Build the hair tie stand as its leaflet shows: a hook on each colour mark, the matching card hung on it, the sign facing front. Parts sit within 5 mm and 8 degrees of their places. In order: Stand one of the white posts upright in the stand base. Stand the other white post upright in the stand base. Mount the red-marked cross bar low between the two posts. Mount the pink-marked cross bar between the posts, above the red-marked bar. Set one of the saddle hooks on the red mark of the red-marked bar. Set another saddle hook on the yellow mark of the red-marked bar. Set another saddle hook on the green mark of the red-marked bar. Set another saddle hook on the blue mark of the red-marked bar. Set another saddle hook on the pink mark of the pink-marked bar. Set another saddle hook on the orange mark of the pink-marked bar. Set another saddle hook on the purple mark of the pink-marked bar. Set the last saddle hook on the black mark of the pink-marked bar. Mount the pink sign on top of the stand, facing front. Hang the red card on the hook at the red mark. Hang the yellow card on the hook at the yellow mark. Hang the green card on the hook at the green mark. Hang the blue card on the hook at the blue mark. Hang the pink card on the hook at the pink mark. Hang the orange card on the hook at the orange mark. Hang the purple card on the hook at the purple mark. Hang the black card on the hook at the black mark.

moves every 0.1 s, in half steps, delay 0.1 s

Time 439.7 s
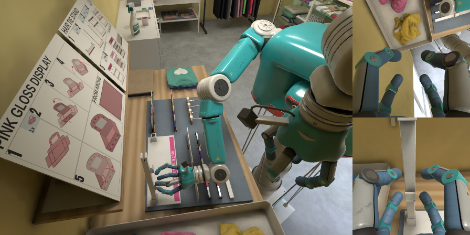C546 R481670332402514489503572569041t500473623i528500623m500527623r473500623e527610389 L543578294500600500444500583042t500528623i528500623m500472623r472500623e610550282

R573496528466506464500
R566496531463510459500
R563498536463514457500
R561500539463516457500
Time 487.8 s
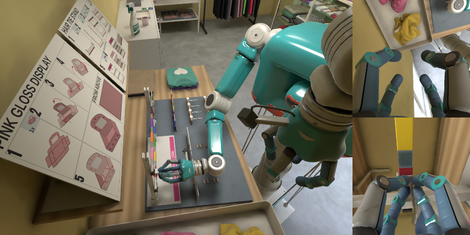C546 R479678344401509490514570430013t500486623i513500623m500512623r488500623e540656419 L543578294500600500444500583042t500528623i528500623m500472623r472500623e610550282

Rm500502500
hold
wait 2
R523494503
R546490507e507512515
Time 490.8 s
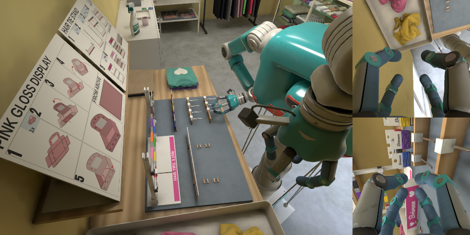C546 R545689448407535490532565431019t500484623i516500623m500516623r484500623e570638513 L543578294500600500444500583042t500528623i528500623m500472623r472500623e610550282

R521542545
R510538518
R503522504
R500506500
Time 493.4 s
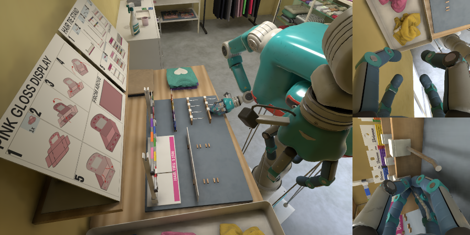C546 R544705458408539492533564431002t500493624i508500625m500508625r491500624e571639513 L543578294500600500444500583042t500528623i528500623m500472623r472500623e610550282

Rt500509495i490500493m500487493r510500494
Rt500508496i493500495
Rt500505497i496500498m500491496r506500497
hold
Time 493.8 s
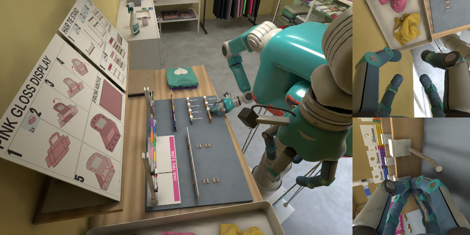C546 R543705458408539492533564431000t500494624i507500623m500507624r492500623e571639513 L543578294500600500444500583042t500528623i528500623m500472623r472500623e610550282

Rt500506497i495500497
Rm500491495
hold
R500488500
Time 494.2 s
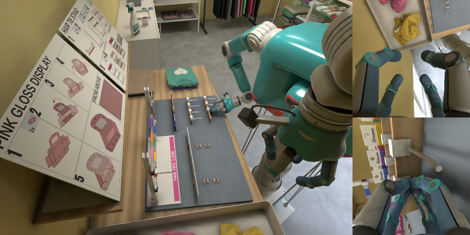C546 R543705458408539492533564431000t500493624i507500623m500507624r492500623e571639513 L543578294500600500444500583042t500528623i528500623m500472623r472500623e610550282

R500470500
R500460502e488480511
R500458502
R502468500
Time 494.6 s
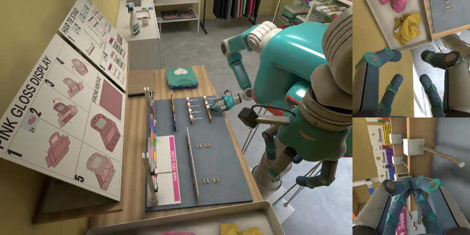C546 R543700458408539492533564431000t500494624i506500622m500507624r492500623e569636515 L543578294500600500444500583042t500528623i528500623m500472623r472500623e610550282

R502482500
hold
hold
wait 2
R491494484
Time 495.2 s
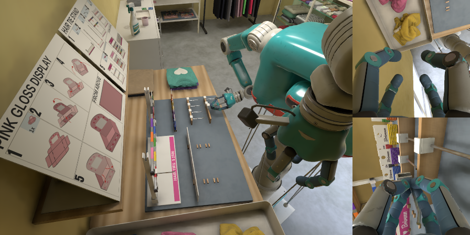C546 R543696458408539492533564431000t500494624i506500622m500507624r492500623e569634516 L543578294500600500444500583042t500528623i528500623m500472623r472500623e610550282

R478488462498500502500
R467480437499500504500
R457474421499500504500
R453472410499500504500e476550454
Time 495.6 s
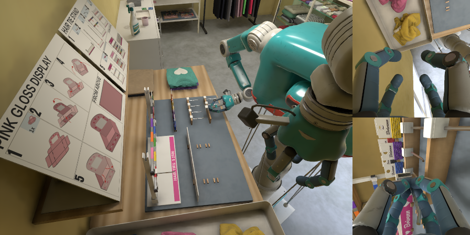C546 R539694450408537492532565431000t500494624i506500622m500507624r492500623e568638513 L543578294500600500444500583042t500528623i528500623m500472623r472500623e610550282

R452470408501500504500e473554446
R452470406501498504500e473554440
R452470406499498506500e474554434
R452468406e473550426
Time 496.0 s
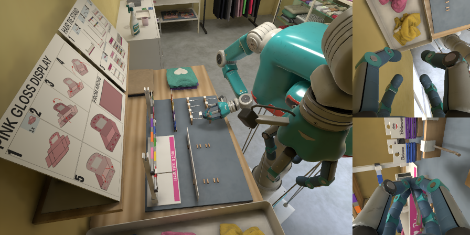C546 R529688430406534492530566431000t500494624i506500622m500507624r492500623e562649502 L543578294500600500444500583042t500528623i528500623m500472623r472500623e610550282

R454470407499500504500e469546421
R454470407499500504500e469540417
R452468408499500506500m499491495r505500498e468534413
R452470408e465526411
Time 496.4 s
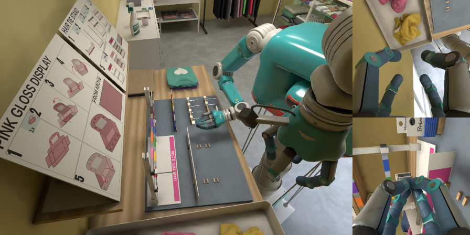C546 R518682409405530491528566430000t500494624i506500622m500507624r492500623e556659485 L543578294500600500444500583042t500528623i528500623m500472623r472500623e610550282

R452470408499500504500e465520411
R451470408499500504500e465512411
R449470408499498506500e465506411
R447470409499498506500e466498413
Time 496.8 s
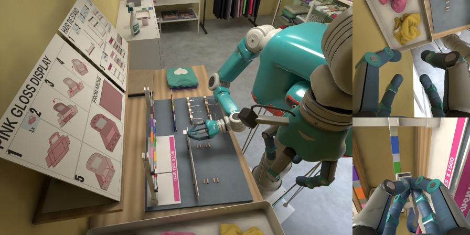C546 R507676389404527492525567430000t500494624i506500622m500507624r492500623e548664465 L543578294500600500444500583042t500528623i528500623m500472623r472500623e610550282

R445472413499500504500t500507496m499491495r507500497e466492415
R442474418499500504500
R438480427499498504500i495500497m499490494r507500496
R435488450i494500497m499489494r508500496
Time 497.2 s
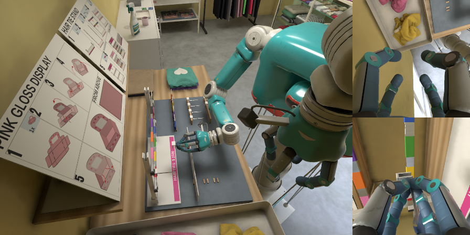C546 R495670370403523491522568430000t500494624i506500622m500507624r492500623e541663446 L543578294500600500444500583042t500528623i528500623m500472623r472500623e610550282

R433498473498500500500t500507496i493500497m499488494
R442502487m499489494
R458502494i495500497m499489494
R478500501t500506497i496500498m499490495
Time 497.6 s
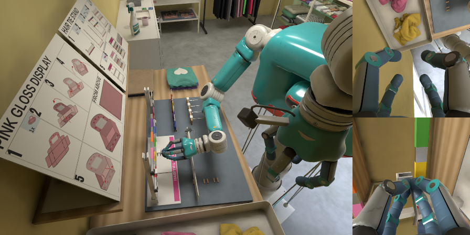C546 R481670362403521491521567429000t500494623i505500622m500507624r492500623e536659439 L543578294500600500444500583042t500528623i528500623m500472623r472500623e610550282

Ri497500498m499491495r507500496
R500498502m498491495
Rm498491496
Rm499491496r506500497
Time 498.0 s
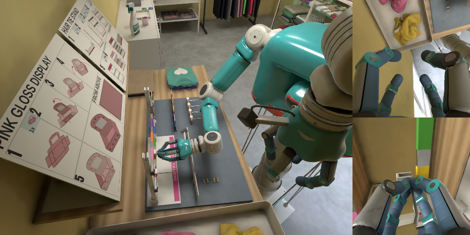C546 R478670361403521491522567429000t500494624i506500623m500507624r492500623e535658438 L543578294500600500444500583042t500528623i528500623m500472623r472500623e610550282

R502500502500498502500m498491495
R502504502501494504500m498490495
R500506502499494504500m498491495
R500506502499494504500m498491495
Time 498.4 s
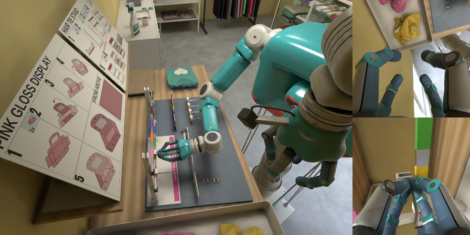C546 R478671361403520489522568430000t500494624i506500622m500507624r492500623e535658439 L543578294500600500444500583042t500528623i528500623m500472623r472500623e610550282

R500508502m498491495
R500508502m498491495
Rm498491495
R502500500m498491495
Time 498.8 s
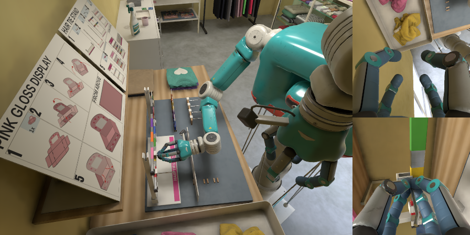C546 R477673362403518486523568430000t500494624i506500622m500507624r492500623e535658441 L543578294500600500444500583042t500528623i528500623m500472623r472500623e610550282

Rm498491495
Rm498491496
Rm498491496r507500497
R502504502m498491495
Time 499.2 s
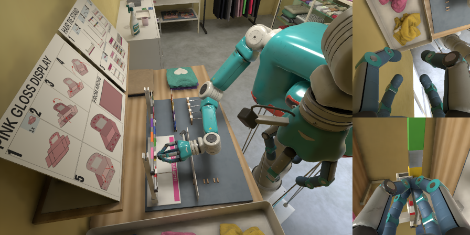C546 R477674361403518486523568430000t500494624i506500622m500507624r492500623e535658441 L543578294500600500444500583042t500528623i528500623m500472623r472500623e610550282

R502512502502502500500m498490495
R502516502t499505497m498491495
R500514502m498491495
Rm498491495
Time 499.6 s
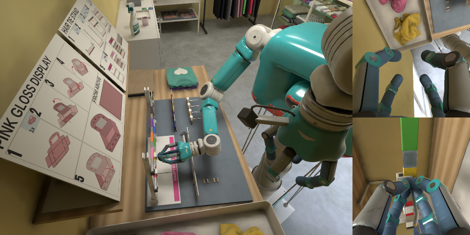C546 R477676361403519487522568431000t500494624i506500622m500507624r492500624e536659440 L543578294500600500444500583042t500528623i528500623m500472623r472500623e610550282

R502500502t499506497m498491495
Rt499506497m498491495
Rt499506497m498491495
Rt500504498i497500499m499493497r505500497
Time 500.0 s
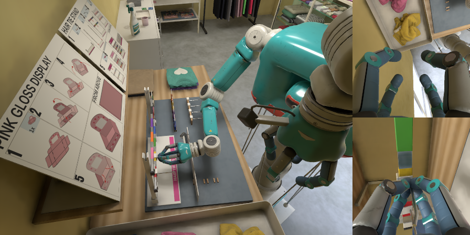C546 R477677362403519487522568431000t500494624i506500622m500507624r492500624e536659440 L543578294500600500444500583042t500528623i528500623m500472623r472500623e610550282

Rt500501499i499500499m499498499r502500499
Rt500499500i501500500m500501500r499500500
Rt500498500i502500500m500502500r498500500
Rt500497500i503500500m500503500r497500500
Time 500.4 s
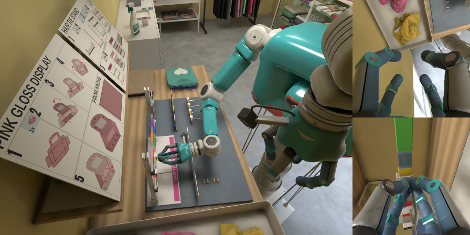C546 R477677362403519487522568431002t500493624i507500623m500508625r491500624e536659440 L543578294500600500444500583042t500528623i528500623m500472623r472500623e610550282

Rt500496500i505500500m500504500r496500500
Rt500492500i508500500m500508499r493500500
hold
Rt500496499m500505499
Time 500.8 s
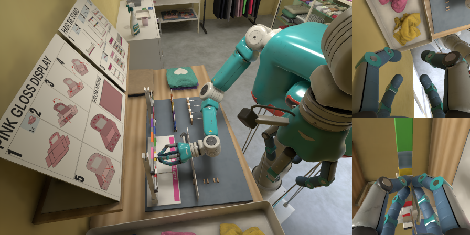C546 R477677362403519487522568431011t500488624i511500622m500512624r487500624e536659440 L543578294500600500444500583042t500528623i528500623m500472623r472500623e610550282

Rm500502500
hold
hold
R521494502
R544490505r500500499
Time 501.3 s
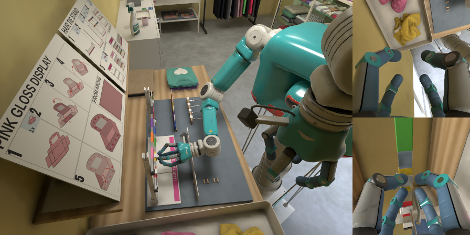C546 R477677362403519487522568431019t500484623i516500623m500517623r483500624e536659440 L543578294500600500444500583042t500528623i528500623m500472623r472500623e610550282

R565484507
R578482513e523514514
R581488535500500498500
R573496558
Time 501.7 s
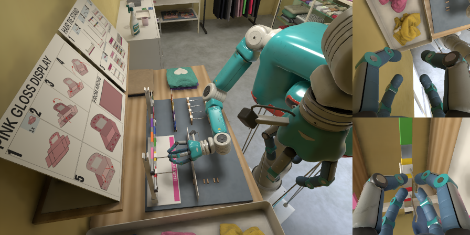C546 R490675363403519487523568431019t500484623i516500623m500517623r484500623e540662442 L543578294500600500444500583042t500528623i528500623m500472623r472500623e610550282

R565504577502502498500
R557508586501502496500
R551508592501502496500
R550508594501502496500e524494587
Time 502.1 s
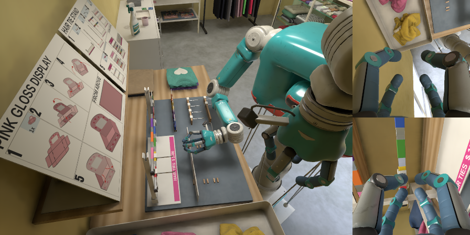C546 R504676379403522488524568431019t500484623i516500623m500517623r483500623e547665457 L543578294500600500444500583042t500528623i528500623m500472623r472500623e610550282

R550508594499502496500
R548508594499500496500
R548508596501500496500
R546508597501502496500
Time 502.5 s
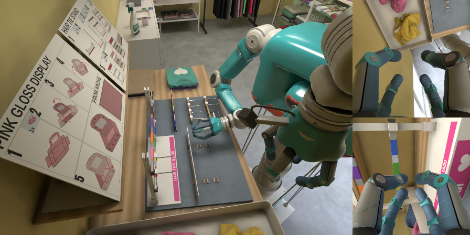C546 R515678399404526488527567431019t500484623i516500623m500517623r483500623e553662476 L543578294500600500444500583042t500528623i528500623m500472623r472500623e610550282

R544510595501502496500e525460583
R544510595501502496500e523452581
R544510597501502496500e524448579
R544512597e524442575
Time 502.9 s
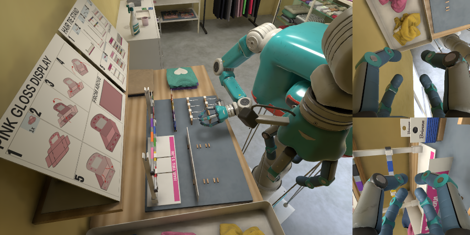C546 R525681420405530489529567431019t500484623i516500623m500517623r483500623e559654495 L543578294500600500444500583042t500528623i528500623m500472623r472500623e610550282

R544512597499500496500e522436569
R544512595501500496500e519436561
R542514595501502496500e517438552
R542518595501502496500e515438544
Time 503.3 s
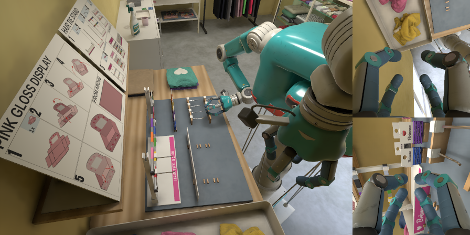C546 R534684441406533489531566431019t500484623i516500623m500517623r483500623e564640510 L543578294500600500444500583042t500528623i528500623m500472623r472500623e610550282

R544520595501502496500e514442538
R546522593501502496500e514452530
R539532582501500496500
R532542567501500496500
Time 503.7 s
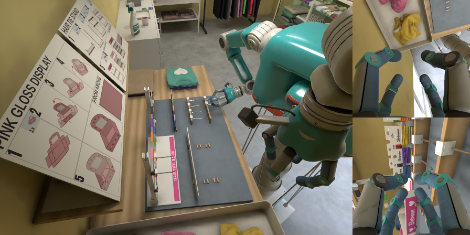C546 R544689461407536491532565431019t500484623i516500623m500517623r483500623e567627519 L543578294500600500444500583042t500528623i528500623m500472623r472500623e610550282

R521544543
R510536518
R501520504
hold
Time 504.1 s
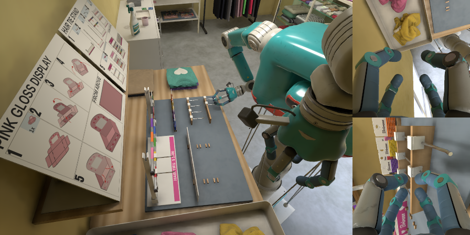C546 R549698471408538491533565432019t500484623i516500623m500517624r483500623e570627520 L543578294500600500444500583042t500528623i528500623m500472623r472500623e610550282

hold
hold
R502498500
R500502500m500499499
R487514498498500498500r501500500
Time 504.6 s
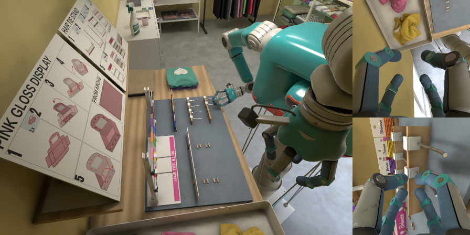C546 R548699471408538491533565432019t500484623i516500623m500517623r483500623e570628519 L543578294500600500444500583042t500528623i528500623m500472623r472500623e610550282

R475526497m500499500
R471528496
R475524497500502500500
R485512499
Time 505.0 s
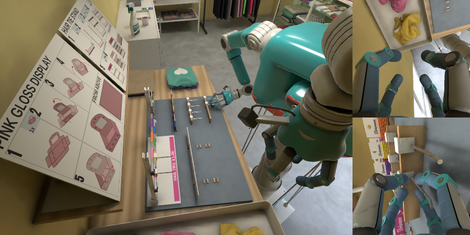C546 R544704471408538491534564431018t500484623i516500623m500516623r484500623e568630518 L543578294500600500444500583042t500528623i528500623m500472623r472500623e610550282

hold
hold
hold
Rt500504501i496500501m500495500r504500501
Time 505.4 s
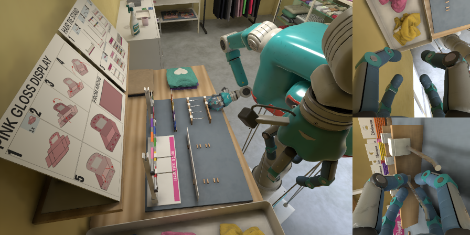C546 R542706470408539492533564431018t500484623i516500623m500515623r484500623e568631517 L543578294500600500444500583042t500528623i528500623m500472623r472500623e610550282

hold
Rt500505500i495500500m500494500r505500500
Rt500506499i494500499m500494499r506500499
Rt500506500i494500500m500494500r506500500
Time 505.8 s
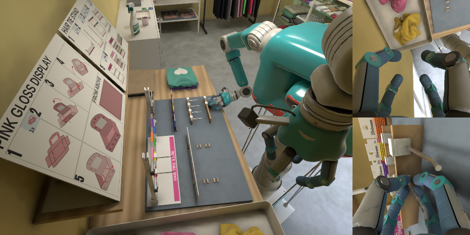C546 R542706470408539492533564431010t500488624i513500624m500511624r488500624e568631517 L543578294500600500444500583042t500528623i528500623m500472623r472500623e610550282

Rt500505500i495500500m500494500r505500500
Ri494500500m500494500r506500500
Rt500503498i496500498m500496497r503500498
Rt500506496i493500495m500491494r508500495
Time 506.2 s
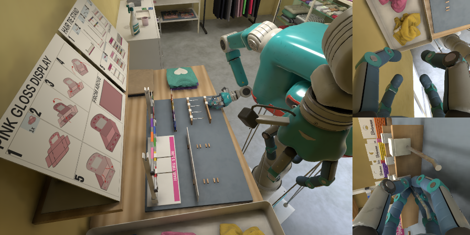C546 R542706470408539492533564431001t500493624i508500624m500507625r492500624e568631517 L543578294500600500444500583042t500528623i528500623m500472623r472500623e610550282

Rt500507496i492500494m500489493r510500494
Rt500505497i495500497m500493496r507500496
Ri496500498r506500497
hold
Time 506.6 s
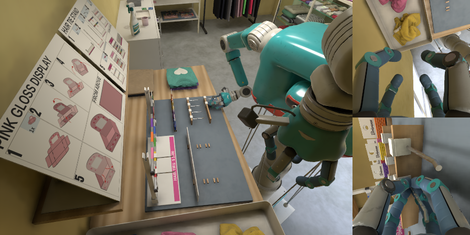C546 R542706470408539492533564431000t500493623i507500623m500507624r493500623e568631517 L543578294500600500444500583042t500528623i528500623m500472623r472500623e610550282

hold
hold
R500480500
R500462500
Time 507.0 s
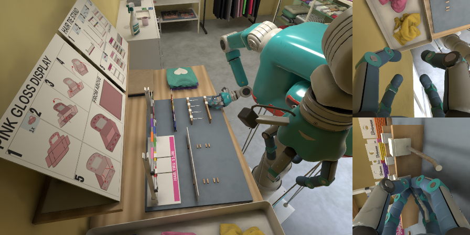C546 R542706470408539492533564431000t500493623i507500623m500507624r493500623e568631517 L543578294500600500444500583042t500528623i528500623m500472623r472500623e610550282

R500456502
R502462502
R502476500
R500490500
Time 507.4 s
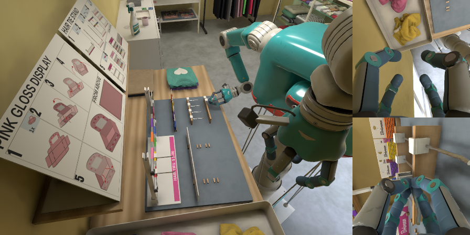C546 R542698470408539492533564431000t500493623i507500623m500507624r493500623e566626520 L543578294500600500444500583042t500528623i528500623m500472623r472500623e610550282

hold
hold
R492492483e489506494
R480486463498500502500
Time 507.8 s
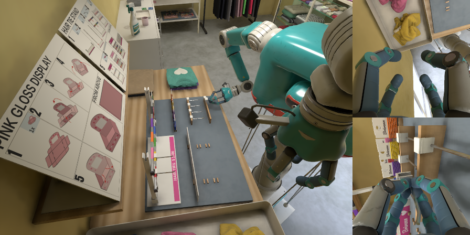C546 R542697470408539492533564431000t500493623i507500623m500507624r493500623e566625520 L543578294500600500444500583042t500528623i528500623m500472623r472500623e610550282

R466480442
R456476425499500504500
R452472414499500504500
R451470410499500504500
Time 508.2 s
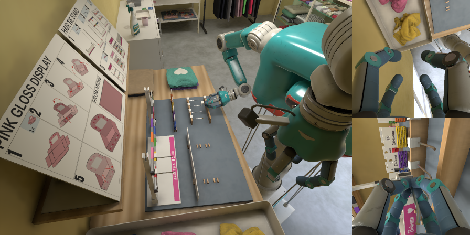C546 R534692456407536491532564430000t500493623i507500623m500507624r493500623e563630517 L543578294500600500444500583042t500528623i528500623m500472623r472500623e610550282

R451468410499500504500e474550461
R453468410499500506500e470552453
R453468410499500506500e471552447
R453468410499500504500
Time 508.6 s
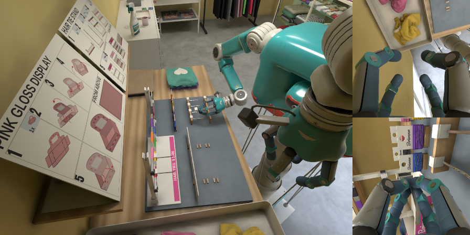C546 R523686436406532491529565430000t500493623i507500623m500507623r493500623e558641508 L543578294500600500444500583042t500528623i528500623m500472623r472500623e610550282

R453468412497500505500
R451468412497498505500
R451468410499498504500i497499498m499492496r507499496
R451470410499500504500e461536418
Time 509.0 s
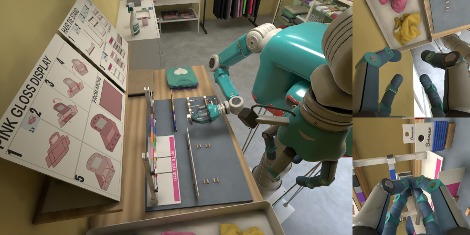C546 R512679417405529490527565429000t500493623i507500623m500507623r493500623e552651494 L543578294500600500444500583042t500528623i528500623m500472623r472500623e610550282

R449470412499500504500e458528417
R447470413499500506500e461520418
R446470415499500506500e463514418
R444472416497500505500e463506420
